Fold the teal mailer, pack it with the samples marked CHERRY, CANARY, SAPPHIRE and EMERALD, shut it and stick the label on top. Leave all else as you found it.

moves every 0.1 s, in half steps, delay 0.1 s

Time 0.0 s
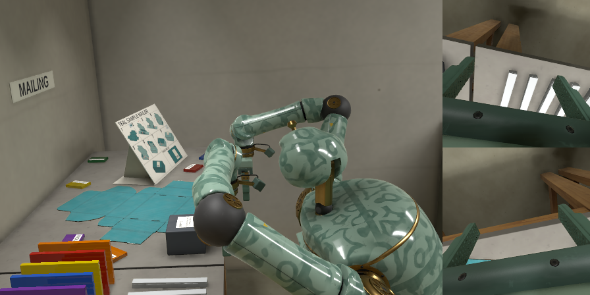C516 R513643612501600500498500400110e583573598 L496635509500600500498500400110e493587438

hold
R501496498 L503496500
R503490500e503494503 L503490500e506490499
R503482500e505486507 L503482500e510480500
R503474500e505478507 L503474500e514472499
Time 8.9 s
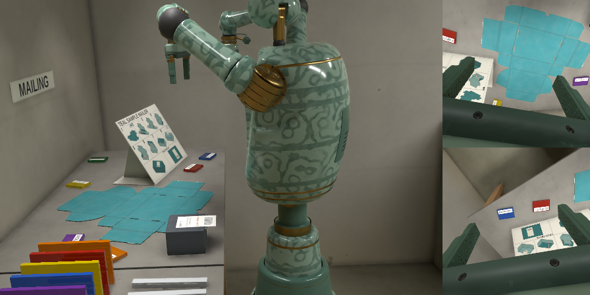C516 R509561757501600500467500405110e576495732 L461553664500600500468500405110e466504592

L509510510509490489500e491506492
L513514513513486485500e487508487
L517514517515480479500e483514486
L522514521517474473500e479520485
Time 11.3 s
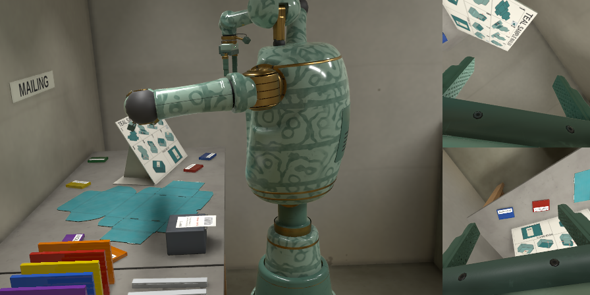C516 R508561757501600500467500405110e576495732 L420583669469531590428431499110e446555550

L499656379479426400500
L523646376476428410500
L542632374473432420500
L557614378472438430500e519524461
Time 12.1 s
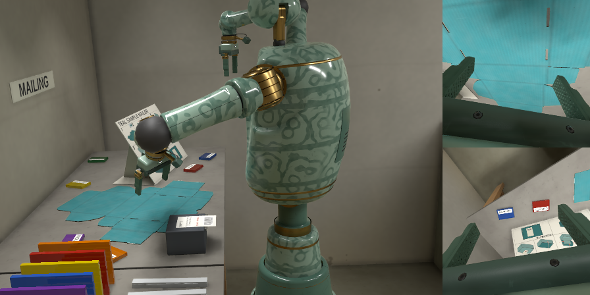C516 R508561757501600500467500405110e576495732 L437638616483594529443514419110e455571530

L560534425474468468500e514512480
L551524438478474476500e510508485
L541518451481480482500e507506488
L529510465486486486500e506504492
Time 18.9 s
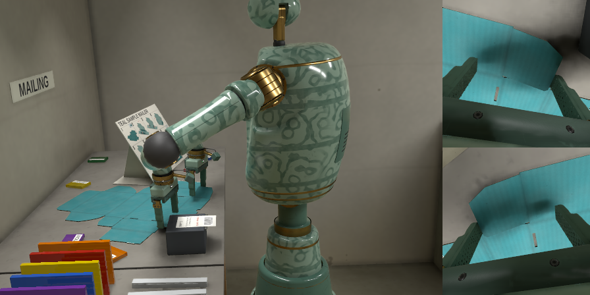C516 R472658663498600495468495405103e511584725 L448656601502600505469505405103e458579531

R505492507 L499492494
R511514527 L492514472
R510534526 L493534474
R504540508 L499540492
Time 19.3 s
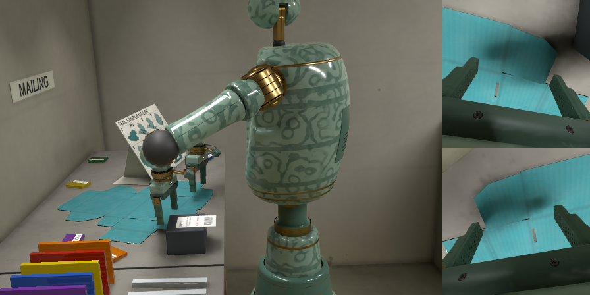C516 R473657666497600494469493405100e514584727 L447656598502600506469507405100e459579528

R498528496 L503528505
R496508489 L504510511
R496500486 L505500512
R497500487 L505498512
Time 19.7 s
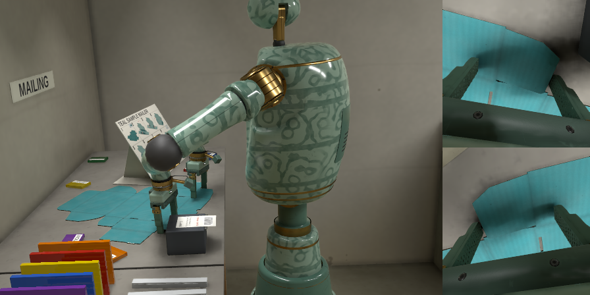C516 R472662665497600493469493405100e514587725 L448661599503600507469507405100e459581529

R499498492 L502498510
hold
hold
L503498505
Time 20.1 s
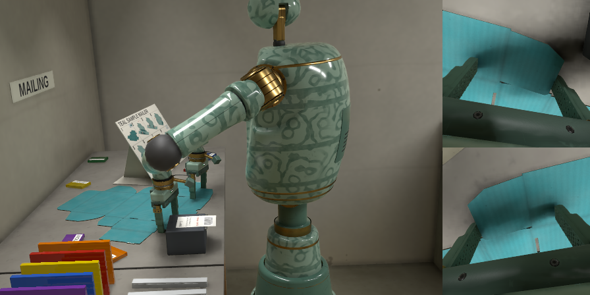C516 R472662664497600495468494405102e513587724 L448661600502600506469506405102e459582531

L503496505
R499486492 L504484508
R497472487497500500490 L505472512503500500490
R497464485 L504466514
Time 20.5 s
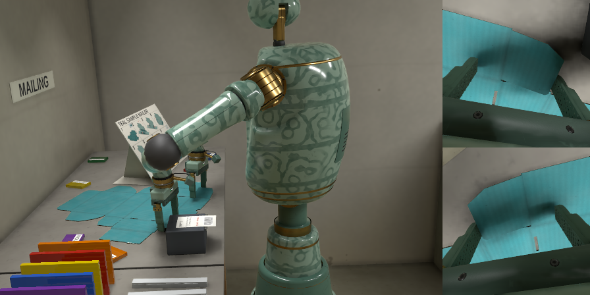C516 R472660663498600495468494405102e512586724 L448659601502600506469506405101e459581530

R497464482497498500476 L509464518504500498484
R495466475 L508464522
R493470465492498501476 L513470531507502495476
R490470465486500504500 L512472533512500495500
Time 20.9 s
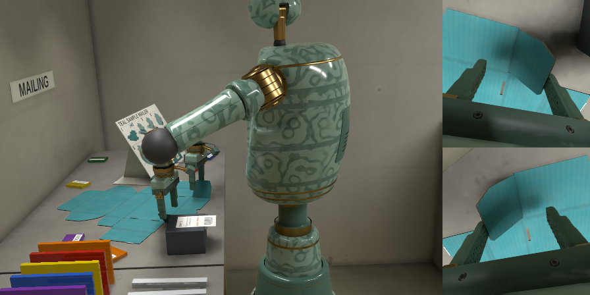C516 R471653661498600495469495405067e509582724 L449651603502600506468506405066e457577531

R489474460481500507478 L515474538518500494478
R489486457474500510500 L517486542525500492500
R486502454470500508488 L517502545530500492488
R486518460471500510500 L514518540529498490500
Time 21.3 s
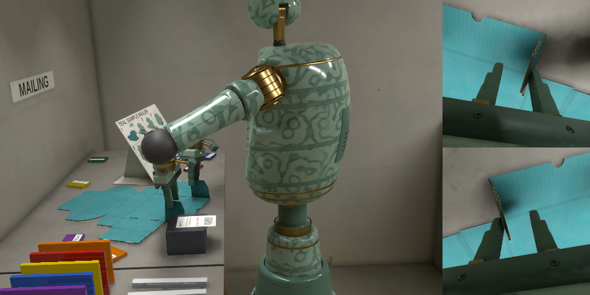C516 R468649652493598479469478407026e510583724 L452647612508598520469522408026e457578531

R488528464474500510500 L512528536526498490500
R490532471481500507500 L511532530521500494500
R492534478485500506500 L511534522515500494500
R494532485 L507532516510500498500
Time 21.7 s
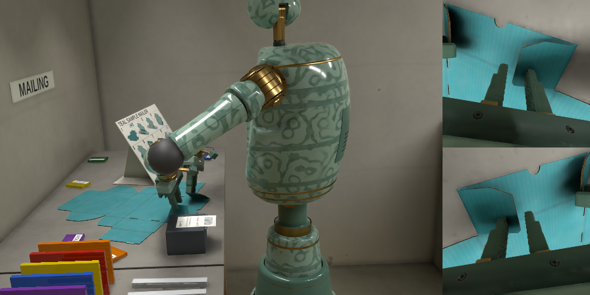C516 R466655645487592463471461413025e514591723 L454653619513592537471539413025e460584531

R498528490496500502500 L505528509
R499516494 L503516505501500498500
hold
R501502498
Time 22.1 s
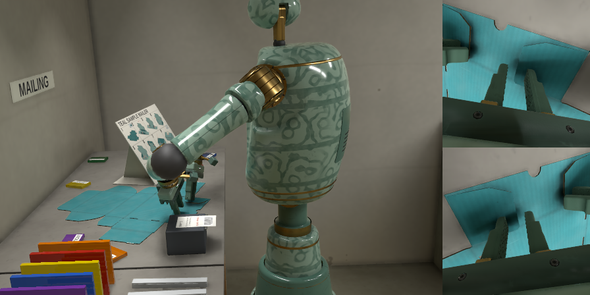C516 R465660643486591460471458414025e516595721 L455658621514591540471542414025e462588532

hold
R501494498 L502496501500500500500
R503460500501500498500 L501462498499500502500
R502424504507500498509 L497426495495500503509
R496416515510500498500 L486416491490500502500
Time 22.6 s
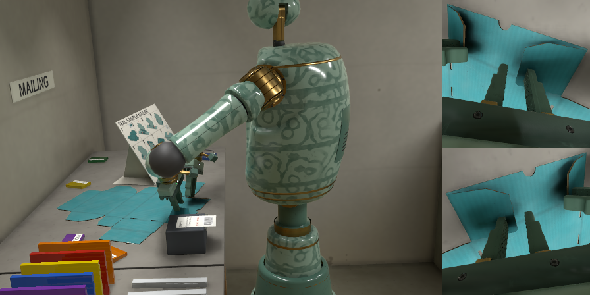C516 R465654643487591461471459413025e515593722 L455652621513591539471541413025e461586531

R485428527511500496517 L471428489489500504516
R464454546512500495500 L441456487486500504500
R443478562515500494515 L416480485483500504515
R434492570516500493500 L408492483483500504500
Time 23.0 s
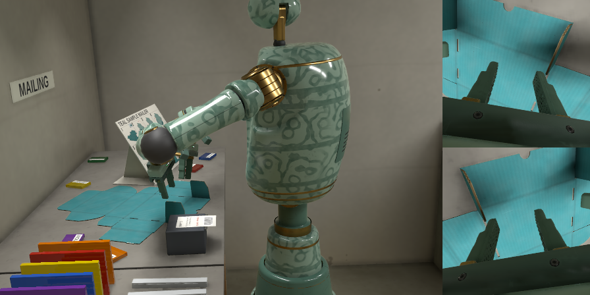C516 R459641651489595470470468410063e510582724 L445639618510595530470532410063e456577532

R433496572516500493512 L405498483485502506512
R434504567517500496500 L407506487485502506500
R434514564515500497512 L407516490485500506512
R432524560514500496500 L407526493486500507500
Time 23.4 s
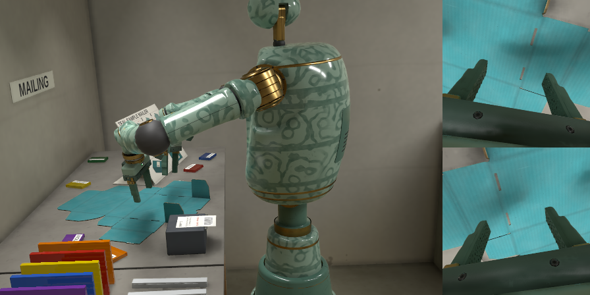C516 R444642666494598482469481407089e505577722 L424640615508598519469520407088e452574540

R427532559513500497511 L409532494486500507511
R429534558513500497500 L409536497486500507500
R435534553513500497500 L416534498488500505500
R460520532510500500500 L449520499
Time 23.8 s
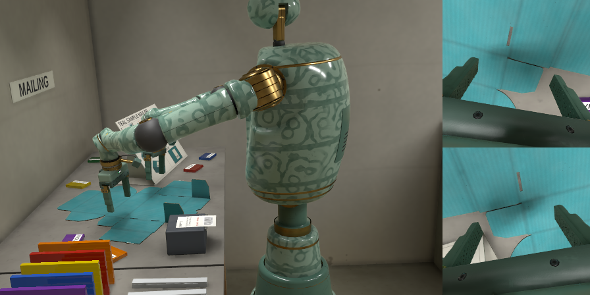C516 R427650681498600491469491405100e495577706 L402648614505600508468509406100e449576560

hold
L500498500499500504500
R503500500
L500500500
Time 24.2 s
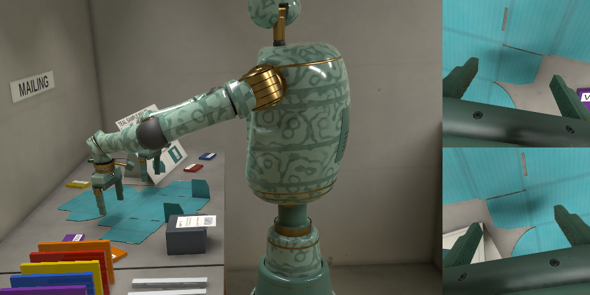C516 R426650682497600494469493405100e495577704 L400649614503600507468507406100e449576562

hold
hold
R503526503500502500500 L502526501
R505550504 L499552504
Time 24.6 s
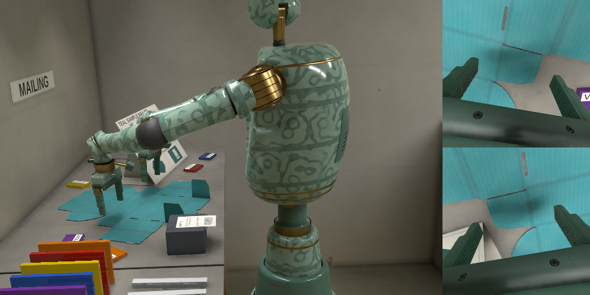C516 R426651682497600494469493405100e495577705 L400649614503600507468507405100e449576562

R503552503500502500500 L499554504500502500500
R502540501500502500500 L497540503
R500528500 L502528501
R501520498 L502518501
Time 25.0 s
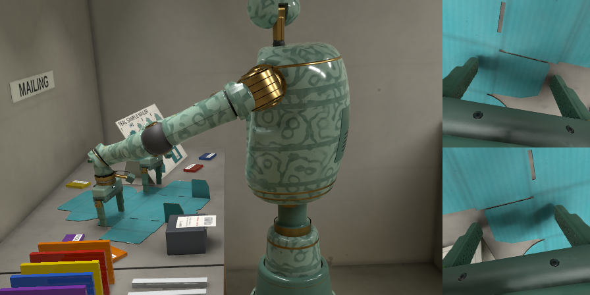C516 R426663683498600494467493406100e495582698 L400661614503600506467507406100e452582569

R500510500 L500508500
hold
hold
hold
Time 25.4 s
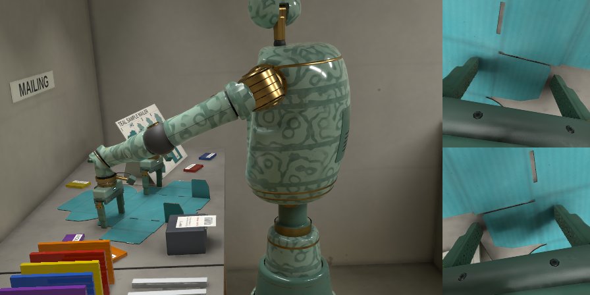C516 R427664683498600494467493406100e494583697 L400661614502600506467506406100e452582570

R500500500 L500506500
R500502500
R499504502
hold
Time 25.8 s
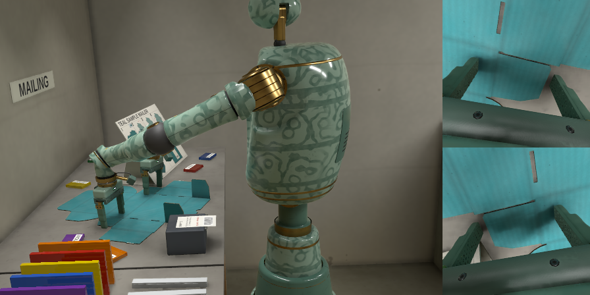C516 R427664683498600494467493406100e495583697 L399661614502600505468506406100e452582571

R497504500
hold
hold
R497504495 L503504505
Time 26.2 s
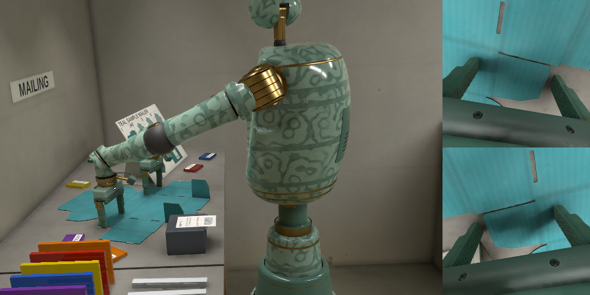C516 R427664683498600494467494406100e494583696 L399661614502600505468506406100e452582571

R495502488 L504504511
R493502484 L507502516
R493502484 L509500520
R495502488 L506500515
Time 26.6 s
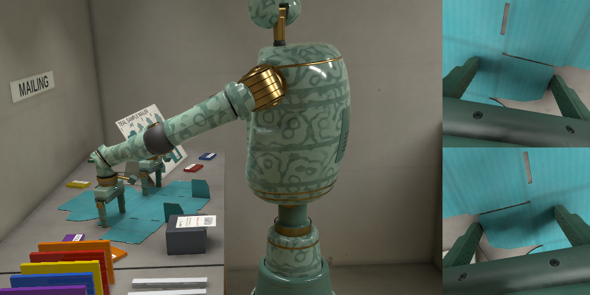C516 R426664681498600495467494406101e494582694 L400661616502600505468505406101e452582571

hold
hold
R496490489 L504490511
R496478486 L504478511
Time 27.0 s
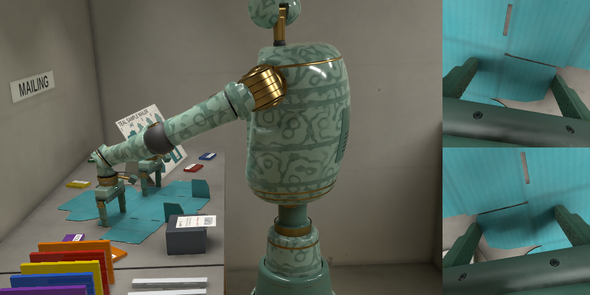C516 R426664681499600495467495406103e493582693 L400661617502600505468505406102e452582572

R496470483 L506470515
R497468482 L509468518e492480494
R497468479 L509468520
R497474482 L509472518
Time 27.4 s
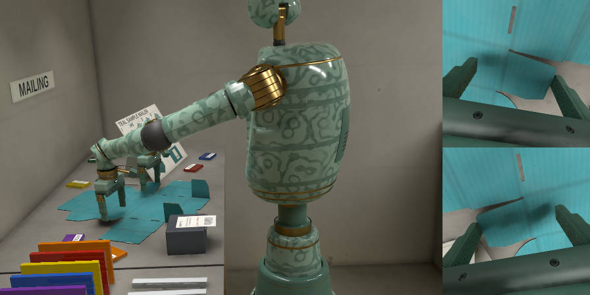C516 R425658680498600496467495406103e493580696 L400655618502600505468505406103e451579570

R503494503 L501494496
R511516525 L492516475
R510534526 L492534475
R504540511 L498540490
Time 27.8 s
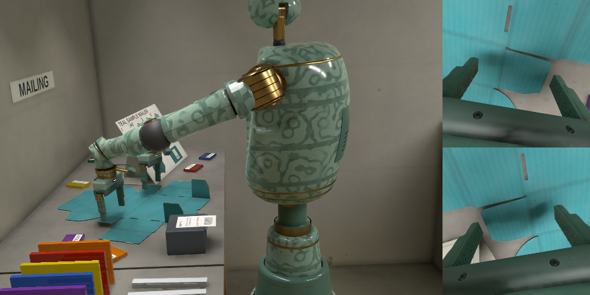C516 R426660683498600494467494406100e495581699 L399657615503600506467507406100e451580568

R498528493 L503526505
R495510488 L505510512
R496500486 L505500512
R497498487 L505498512
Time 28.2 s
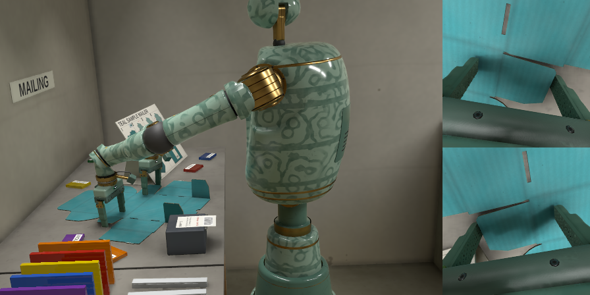C516 R426663681498600494467493406100e494582695 L400661616503600507467507406100e452581571

R498498490 L505498509
hold
L504498508
hold
R499496492 L504496508
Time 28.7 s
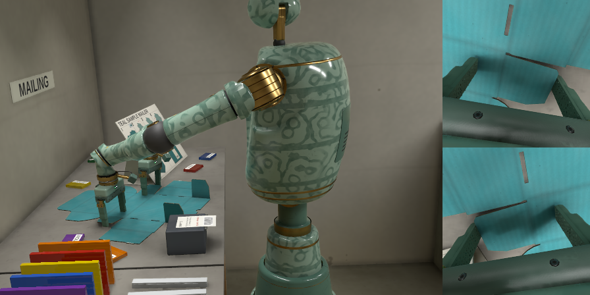C516 R426663680498600495467494406102e493582693 L400661617502600505467506406102e452581571

R497484487 L504484511
R497472485497500500489 L506472515503500500490
R497464485 L506466515
R497464479496498502482e498484524 L510466519504502498483
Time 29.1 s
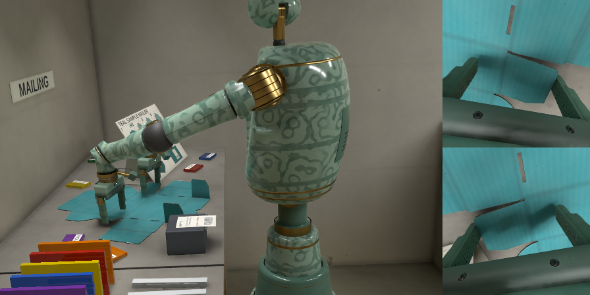C516 R425660681498600496467495406096e493581695 L400658617502600505468505405096e451580570

R496466476e497484519 L511466522
R493470465490500502477e496488507 L513470534508502496477
R488472464486500504500 L512472533512500495500
R488474461481500507478 L513474537519500493478
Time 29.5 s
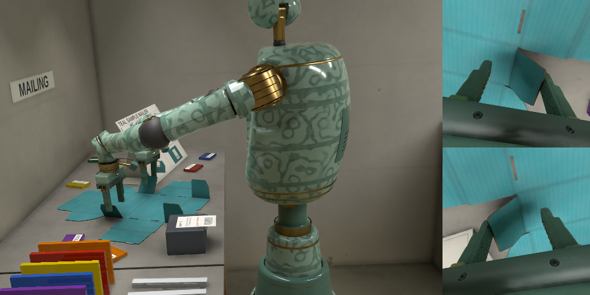C516 R424652676497600493467492406059e493577698 L402650622503600507467508406059e450577568

R487486456474500510500 L515486541526500490500
R487502456471498510488 L518500544529500490488
R486516460471498510500 L517516542529500490500
R488528464474500510500 L515528536526500490500
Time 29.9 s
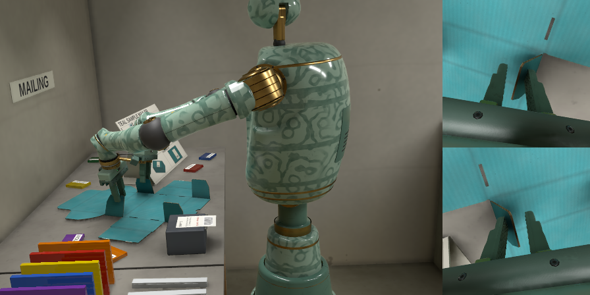C516 R421651666491596474469473409025e494580698 L405648631510596526468528409025e451580568

R490534471481500507500 L513534529519498493500
R492534478486500504500 L509534523514500496500
R493532484492500504500 L506532515510500498500
R496526489496500502500 L505528509
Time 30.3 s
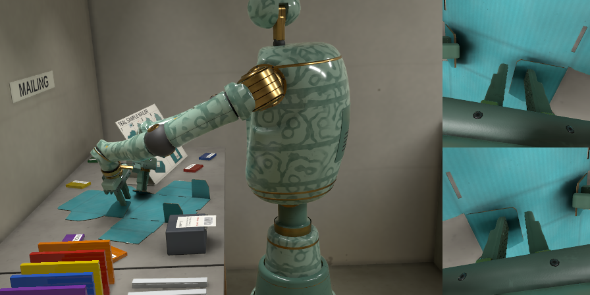C516 R419657661487592462470460414025e494583693 L407654636514592538470540414025e453584572

R498514493 L503516505
L502504501500500500500
L502504501
hold
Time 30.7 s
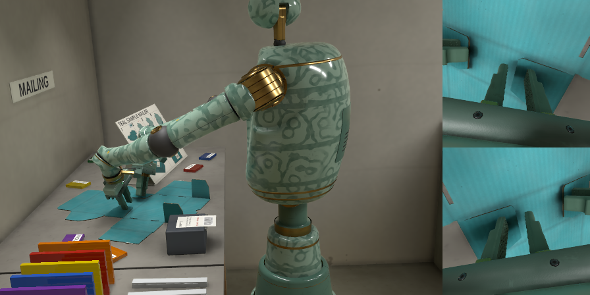C516 R418660660486591460470458414025e493583686 L407658637514591540470542414025e455585574

R501496498 L502496501
R502462501503500500500 L501464498497500500500
R505426504506500499509 L499428494493500502508e477464455
R517416511507500498500 L504416483492500504500e475456448
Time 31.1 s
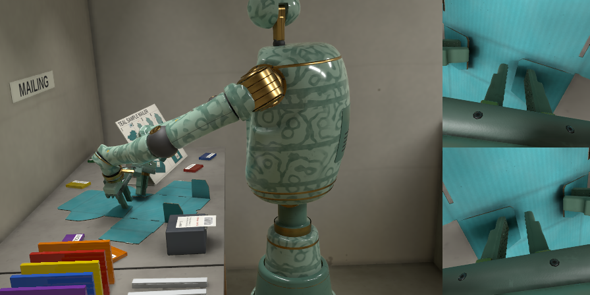C516 R418657660487591461470459414025e494583691 L407655637514591539470541414025e454584572

R529426519509500495521 L510426469490500502518
R550450531512500495500e521476578 L518450444487500503500
R571476543515500494515 L528474422486500504515
R583488551516500493500 L533486410483502504500
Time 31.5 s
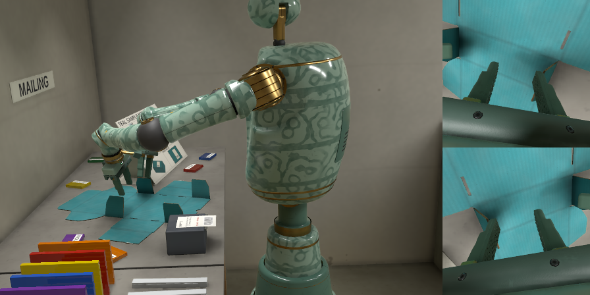C516 R424642664488594468469466411049e497579707 L409640631511594532469534411049e450576559

R586494553516500493513 L533492408483502504513
R580504556516500493500 L525504407483500504500
R571516562516500493511 L515516406483500504512
R563528568514500493500 L507530407485500503500
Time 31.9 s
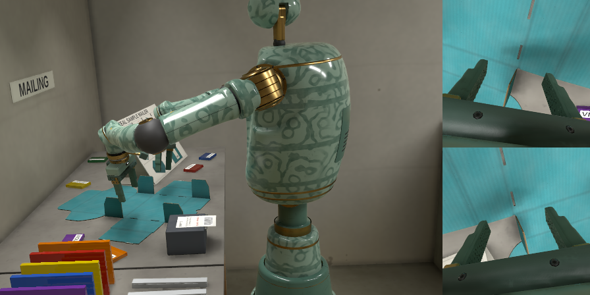C516 R443641677492598481468480407088e509576727 L416639609507598519468520408088e452573538

R558538571514500493512 L502536410486500504511
R555542572514500493500 L499540411486500504500
R552538566512500495500 L499538416486500504500
R532524540508500496500 L500524450
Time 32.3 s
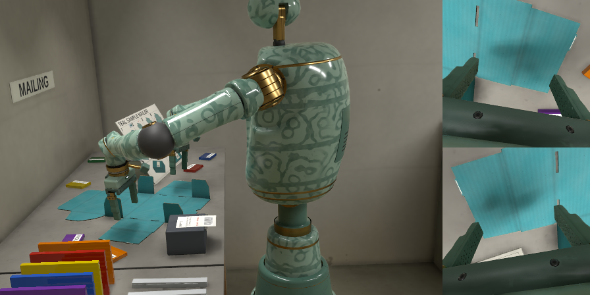C516 R454649690496599490468489406100e516577733 L416646591504599510467511406100e456574530

R510508513 L500508484
hold
hold
hold
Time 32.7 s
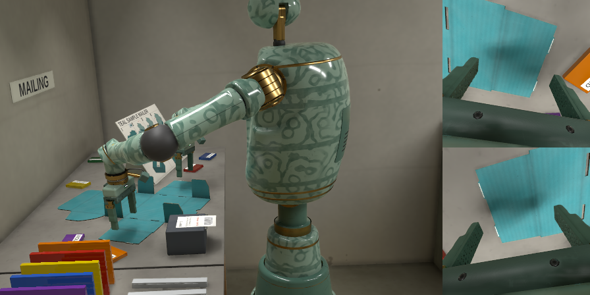C516 R458652695498600493467493406100e519578735 L416649585503600507467507406100e458574527

hold
R503498500 L501498498
hold
L503498500
L502498501
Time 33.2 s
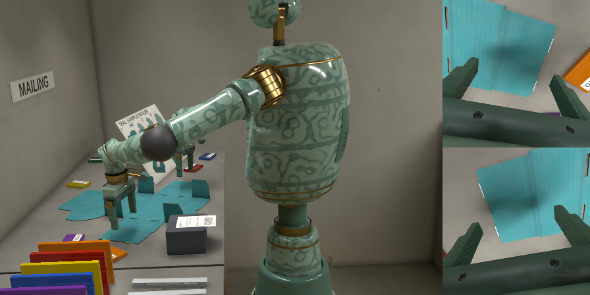C516 R458652695498600494467493406100e519578735 L416649585503600507467507406100e458574527

hold
hold
R500526500 L499526502
R497550500 L496550502500502500500
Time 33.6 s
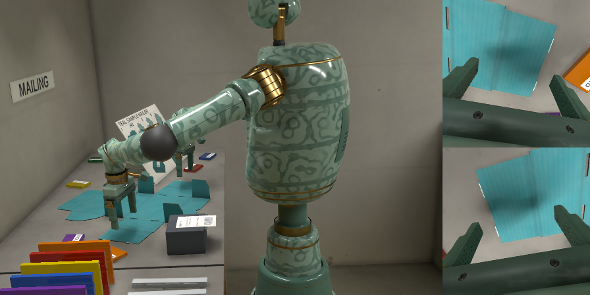C516 R458654695498600494467493406100e519579735 L416651585503600507467507406100e458575528

R498552499500502500500 L496552502
R498540499 L499540502
R502530501 L502530501
R502520501 L500520500
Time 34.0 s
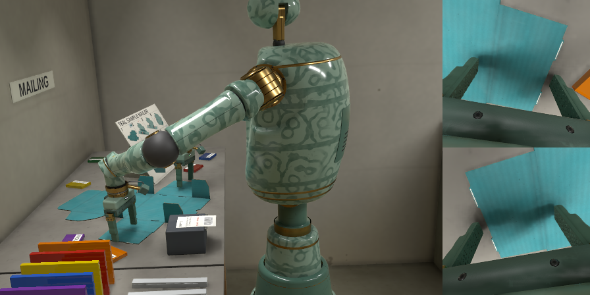C516 R458663695498600494466493406100e519583732 L415660586503600507466507406100e458579531

R501510498 L501510498
hold
hold
hold
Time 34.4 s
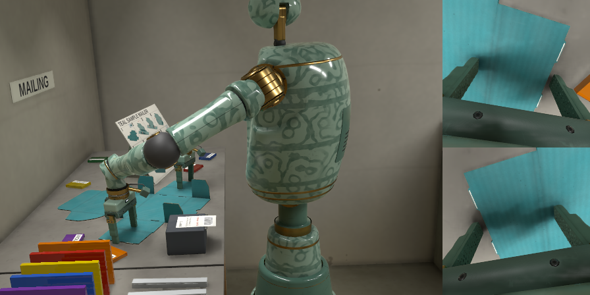C516 R458664695498600495467495406100e518584731 L415661585502600506466506406099e458580532

R498504493 L503504505
R496502486 L505502512
R494500482 L507502516
R494500482 L507500519
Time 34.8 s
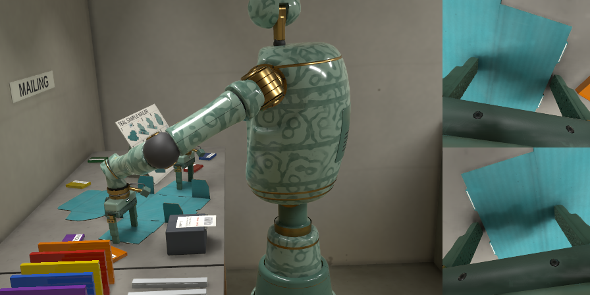C516 R457664694499600495467495406101e518584730 L416661586502600505467505406101e458580532

R497500487
R498498490
hold
hold
R496484489503500500500 L505484512499500502500
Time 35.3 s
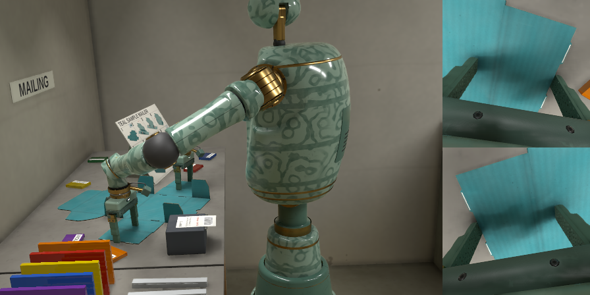C516 R457664693498600495466495406102e517584730 L416661587502600505467505406102e457581533

R496470486510500498500 L507470516492500504500
R495466481517500496500 L507468519482502506500
R495472475522500492500 L509472523476502506507
R493478474526500490500 L510478526474502510500
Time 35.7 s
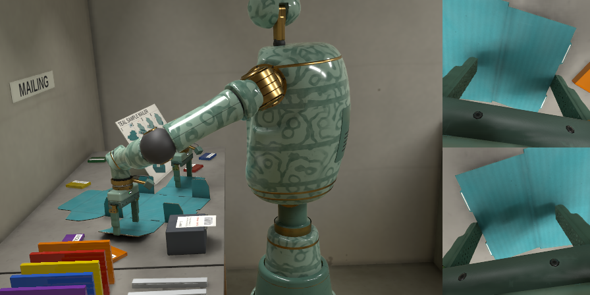C516 R457659692502600507466508406103e513581728 L416656589498600492467492406103e455578535

R493484474527498489500 L510484526474502510500
R492488475527498489507 L508488525474502510500e481488554
R492492478522498492500 L508492522477502509500
R497492495503498500500 L502494504496502502500
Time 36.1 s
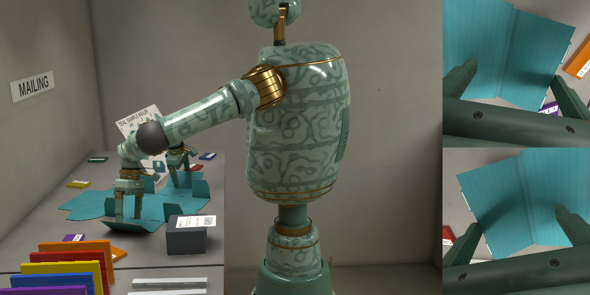C516 R455655689511595530468532411103e502578718 L418652592490595470469468411102e451575546

R505494512484498507500 L496494486518502494500
R508496522474500510500 L494496476526500490500
R511498522474500510500 L494498476526500490500
R509504520474500510500 L495504481529500490500
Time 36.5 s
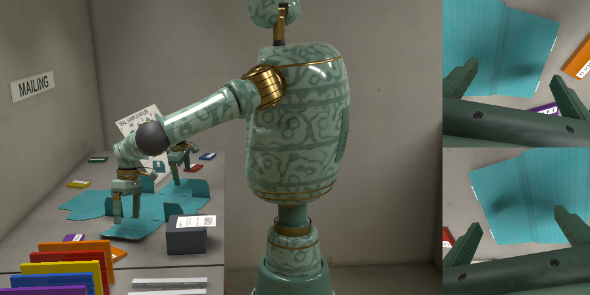C516 R456654691507598519467521408100e505577722 L417652589494598480467479408100e452574541

R507508519471500510500 L496510483529498490500
R507510516471500510500 L496510483527498489500
R507508514474500510500 L496508486526500490500
R504504508484500507500 L498504490518500494500
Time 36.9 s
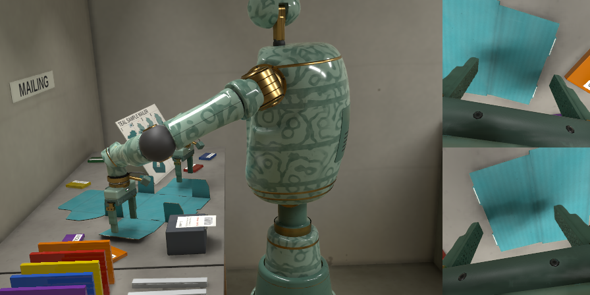C516 R458656695500600499467498406100e516580732 L415653585501600501467502406100e456576531

hold
hold
hold
R502514501 L503512503
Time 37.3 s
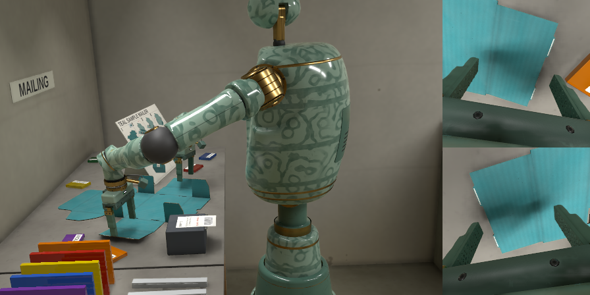C516 R458656696497600494467493406100e520581734 L415654584503600507467508406100e457576529

R500528503 L503526505
R500532503 L505534504
R499528502 L503532503
R498518493 L505518509
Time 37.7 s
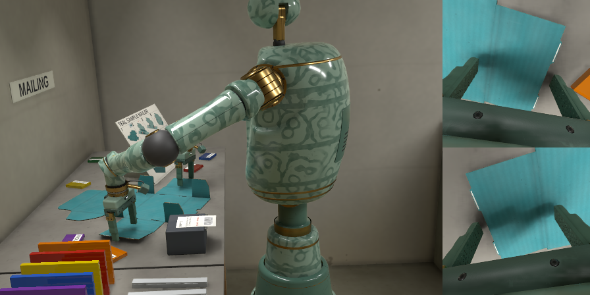C516 R458662696497600494467493406100e520583733 L416660585503600507467507406100e458579530

R496506486 L506504515
R496500483 L507500516
R496498483 L506498515
R496486486 L504486514
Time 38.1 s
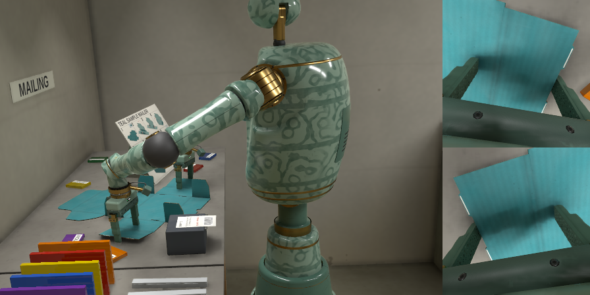C516 R457664694498600494467494406102e518585731 L417661588503600506467507406102e457580533

R496474486 L506474515
R494468482496498502500 L507468516503500500500
R495466478493498502500 L509468520507500498500
R493464474490500502500 L510466526508500496500
